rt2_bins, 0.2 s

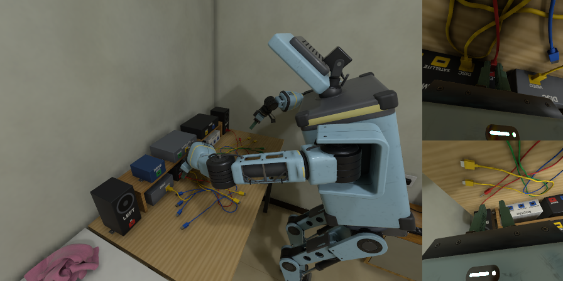R 477 -404 141, 50 0 -87, 0 100 0, 28. L 683 139 33, 44 1 -90, -1 100 1, 12. Base. Camera 166 805 706, 41 -78 -48, -89 -46 -1

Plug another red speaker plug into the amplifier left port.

0 128 128 128 128 128 128 191 132 128 128 128 128 128 255 128 128 128
